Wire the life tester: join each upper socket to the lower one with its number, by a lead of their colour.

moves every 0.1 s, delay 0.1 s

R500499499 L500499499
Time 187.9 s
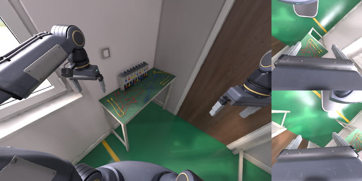C541 R594585300500600500400500507110e570540227 L446578330500600500400500507110e423541259

B501499501
B503495504
L500500499 B506490507
B510484511
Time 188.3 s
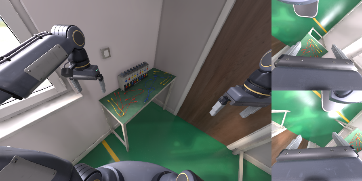C541 R594584300500600500400500507110e570540227 L446578330500600500400500507110e423541259

B514479515
B518474520
R501501500 B520470523
B524466527
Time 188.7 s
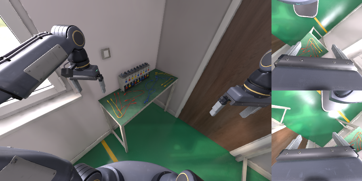C541 R594584300500600500400500507110e569540226 L446578330500600500400500507110e422541258

B527461530
B530457533
B531453535
B535449539
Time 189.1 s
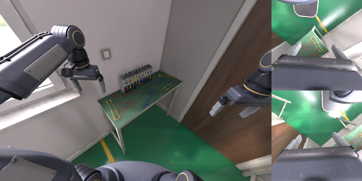C541 R594585300500600500400500507110e568540225 L446578330500600500400500507110e421541258

B537447541
B540444544
B541442545
B542440545
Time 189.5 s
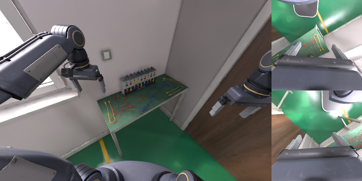C541 R594585300500600500400500507110e567540224 L446578330500600500400500507110e420541258

B544437548
B544437548
B546435550
B547435550
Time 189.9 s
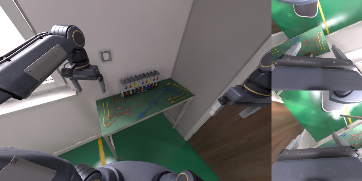C541 R594585300500600500400500507110e567540224 L446578330500600500400500507110e420541258

B545436549
B545437549
B545436550
B544438548
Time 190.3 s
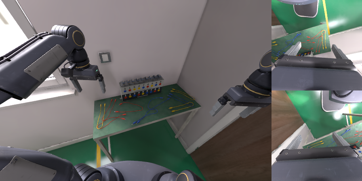C541 R594585300500600500400500507110e567540224 L446578330500600500400500507110e420541258

B542440546
B542441545
B539444543
B537447541
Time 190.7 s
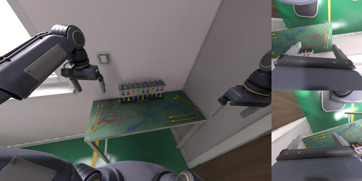C541 R594585300500600500400500507110e567540224 L446578330500600500400500507110e420541258

B534450539
B532454535
B530457533
B526462529
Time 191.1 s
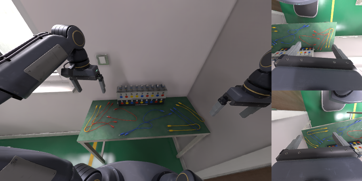C541 R594585300500600500400500507110e568540225 L446578330500600500400500507110e421541258

B523466526
B520470522
B517475519
B513480515
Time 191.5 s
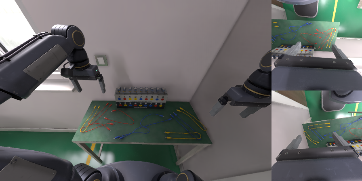C541 R594585300500600500400500507110e569540225 L446578330500600500400500507110e421541258

B510485512
B506490507
B503495504
hold
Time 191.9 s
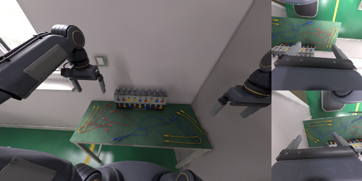C541 R594585300500600500400500507110e570540226 L446578330500600500400500507110e422541258

hold
hold
hold
hold
R500502499 L500502499
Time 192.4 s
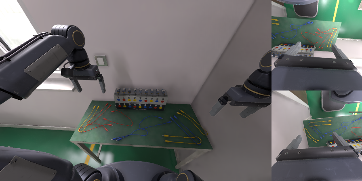C541 R594585300500600500400500507110e570540227 L446578330500600500400500507110e423541259

R500506499e500507500 L500506499e500507500
R500512499e500514500 L500512499e500514500
R500518499e500520500 L500518499e500520500
R499523499e500522499 L500523499e500522499
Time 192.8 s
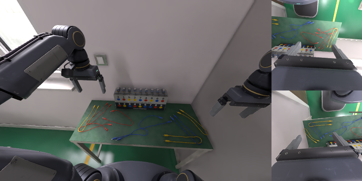C541 R594585300500600500400500507110e570540227 L446578330500600500400500507110e423541259

R499528499e499523499 L499528499e499523498
R500527499e499523499 L499527499e499523498
R500523499e500522500 L499523499e500522499
R500521499e500522500 L500520499e500522500
